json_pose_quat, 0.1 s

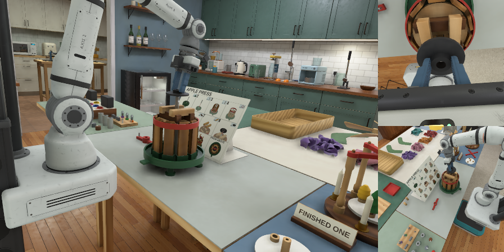R 443 -26 303, -25 -1 -97, 2 -100 0, 35. Base. Camera -151 -797 428, 63 73 -26, 77 -63 7
{"arm": {"position": [0.443, -0.026, 0.303], "rotation": [0.002, 0.992, 0.010, -0.129], "gripper": 0.035}, "base": [0.000, 0.000, 0.000]}

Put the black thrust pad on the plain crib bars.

{"arm": {"position": [0.443, -0.026, 0.301], "rotation": [0.002, 0.992, 0.010, -0.130], "gripper": 0.025}}
